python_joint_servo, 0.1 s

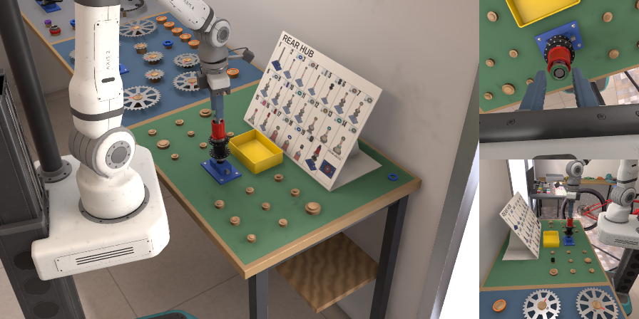R joints -32 6 133 0 41 30, 357 184 204, 0 0 -100, 4 -100 0, 33. Torso joints 536. Camera 106 -1068 1023, 19 77 -61, 97 -26 -3
arm.servo_j([-0.554, 0.096, 2.324, 0.000, 0.720, 0.515])
arm.gripper.move(0.033)
torso.move(0.536)

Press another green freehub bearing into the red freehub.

arm.gripper.move(0.019)
